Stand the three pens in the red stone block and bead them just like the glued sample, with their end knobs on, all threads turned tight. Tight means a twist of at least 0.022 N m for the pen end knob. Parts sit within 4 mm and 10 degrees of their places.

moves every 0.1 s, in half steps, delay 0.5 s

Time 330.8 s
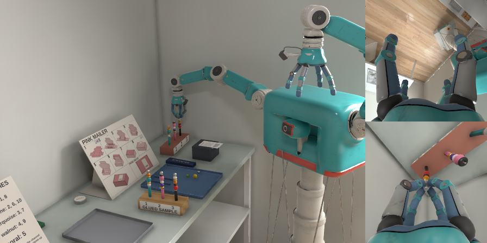C518 R485677827500600500402500522012t500488623i513500623m500513623r488500624e545610789 L594576558499600500424499565126t500573623i573500623m500427623r427500623e657558568

R502498501500380500500
R502496501500380500500i501500501
R502498501498382499500
R500498500498382499500
R500498500498382499500
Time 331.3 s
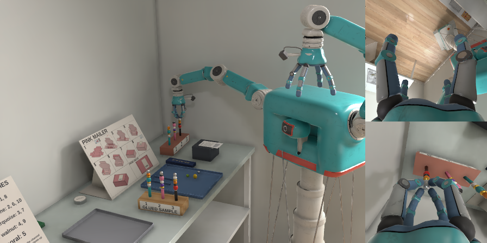C518 R485677827500600500428500430017t500485623i515500623m500515623r485500623e545610789 L594575558499600500424499565126t500573623i573500623m500427623r427500623e657558568

R502498501500382500500
R502498501499382502500
R500496500498380499500
R500496500498380499500
R500498500500382500500
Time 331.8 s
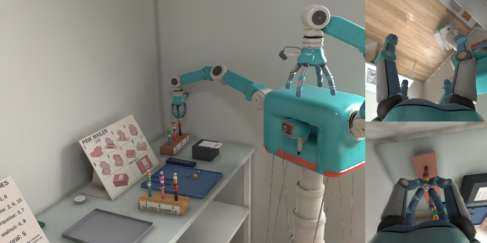C518 R485677827500600500530500405017t500485623i516500623m500515623r485500623e545610789 L594576558499600500424499565126t500573623i573500623m500427623r427500623e657558568

R501498503500382500500
R502498501498382499500
R502498501498382499500
R500498500500382500500
R500498500499382502500
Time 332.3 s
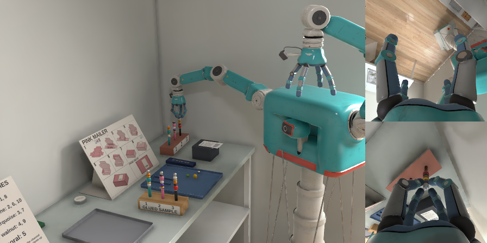C518 R485677827500600500599500484017t500485623i516500624m500515623r485500623e545610789 L594576558499600500424499565126t500573623i573500623m500427623r427500623e657558568

R502498501498380499500
R501498503498380499500
R500498500498382499500
R500498500500382500500
R502498501500388500500t500504500i495500500m500496500r504500500
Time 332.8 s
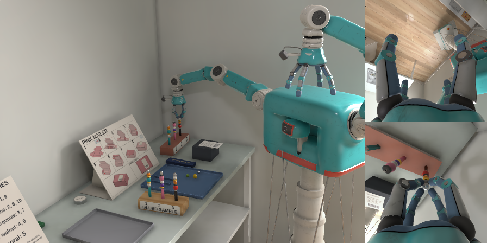C518 R485677827500600500560500580017t500485623i516500624m500515623r485500623e545610789 L594575558499600500424499565126t500573623i573500623m500427623r427500623e657558568

R502496501500424500500t500505500i494500500m500495500r505500500
R500498500500472500500t500505500i494500500m500495500r505500500
R500498500500538500500t500505500i494500499m500495500r506500500
R502498501500592500500t500501499i497500498m500497499r502500499
R502498501500616500500t500504498i492500496m500492496r507500496
